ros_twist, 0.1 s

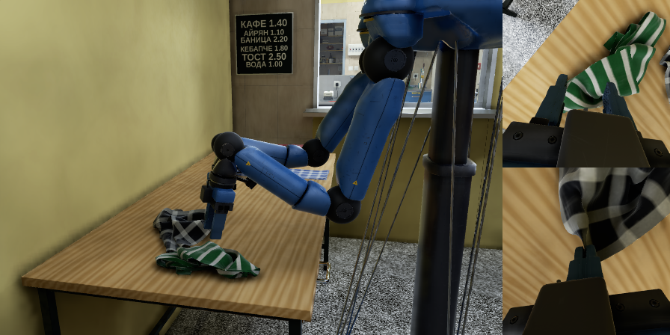R 580 -23 881, 6 3 -100, 89 -45 4, 3. L 497 301 945, 22 5 -98, 56 -82 9, 50. Base. Camera 165 1238 1359, 23 -94 -25, -97 -23 -2

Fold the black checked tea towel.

right_twist: {linear: {x: -0.161, y: -0.107, z: 0.083}, angular: {x: 0.05, y: -0.10, z: -0.31}}
right_gripper: {position: 0.000}
left_twist: {linear: {x: 0.000, y: 0.000, z: 0.000}, angular: {x: 0.00, y: 0.00, z: 0.00}}
left_gripper: {position: 0.050}
cmd_vel: {linear: {x: 0.000, y: 0.000}, angular: {z: 0.00}}
